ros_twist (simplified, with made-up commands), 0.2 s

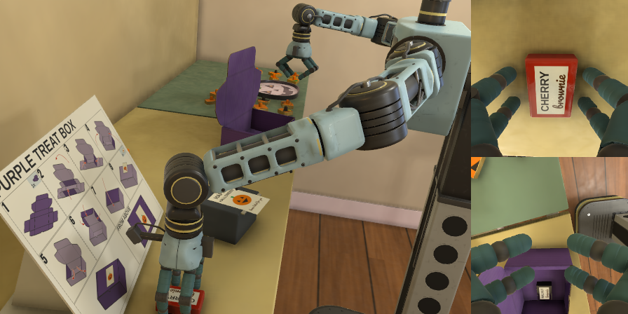R 423 -355 1022, 0 0 -100, -99 11 0, 29, tips 19 -23 109, 19 23 109, -19 23 109, -19 -23 109. L 373 656 869, 0 0 -100, 21 -98 0, 67, tips 19 42 131, 19 -42 131, -19 -42 131, -19 41 131. Base. Camera 121 1229 1406, 27 -88 -40, -94 -33 8

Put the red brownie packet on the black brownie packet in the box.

right_twist: {linear: {x: 0.000, y: 0.000, z: 0.000}, angular: {x: 0.00, y: 0.00, z: 0.00}}
right_gripper: {position: 0.029}
right_thumb: {thumb_x: 0.000, thumb_y: 0.000, thumb_z: 0.000}
right_index: {index_x: 0.000, index_y: 0.000, index_z: 0.000}
right_middle: {middle_x: 0.000, middle_y: 0.000, middle_z: 0.000}
right_ring: {ring_x: 0.000, ring_y: 0.000, ring_z: 0.000}
left_twist: {linear: {x: -0.003, y: 0.002, z: -0.007}, angular: {x: 0.00, y: 0.00, z: 0.00}}
left_gripper: {position: 0.057}
left_thumb: {thumb_x: 0.000, thumb_y: -0.013, thumb_z: 0.000}
left_index: {index_x: 0.000, index_y: 0.013, index_z: 0.000}
left_middle: {middle_x: 0.000, middle_y: 0.012, middle_z: 0.000}
left_ring: {ring_x: 0.000, ring_y: -0.014, ring_z: 0.000}
cmd_vel: {linear: {x: 0.000, y: 0.000}, angular: {z: 0.00}}
